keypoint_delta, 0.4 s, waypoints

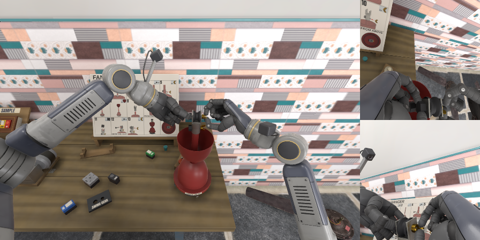R 72 292 416, -87 42 27, -1 -57 82, 0, tips 17 36 106, 19 56 106, 6 44 74, -10 41 66, -21 39 59. L 36 295 407, 84 44 -32, -2 -57 -82, 5, tips 18 -32 106, 20 -60 108, 6 -45 62, -10 -43 56, -22 -42 51. Base. Head 0 36. Camera 1380, 0 59 81, 100 0 0

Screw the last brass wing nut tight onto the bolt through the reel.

R497494536500502411501533417t502508495i501492497m500500495r500500495l501500497 L501490463501540587500508585t501490495i501511494m500501501r500501500l500500500 B500500500 E501503
